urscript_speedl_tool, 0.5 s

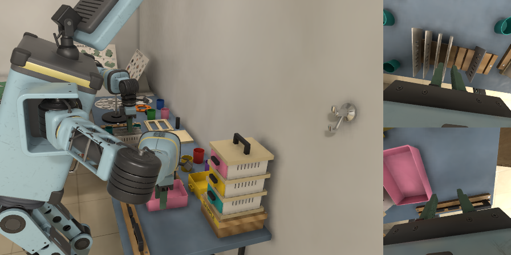R -61 646 865, -1 100 0, 35 0 -94, 48. L -256 633 1390, 0 100 0, 32 0 -95, 20. Base. Camera 738, 3 40 92, 100 -6 0

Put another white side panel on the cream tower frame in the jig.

speedl(in_tool([0.000, 0.000, 0.000, 0.00, 0.00, 0.00]), a=5) # right
rq_move(144) # right
speedl(in_tool([0.000, -0.002, 0.020, 0.00, 0.00, -0.04]), a=5) # left
rq_move(209) # left
set_base([0.000, 0.000, 0.000])
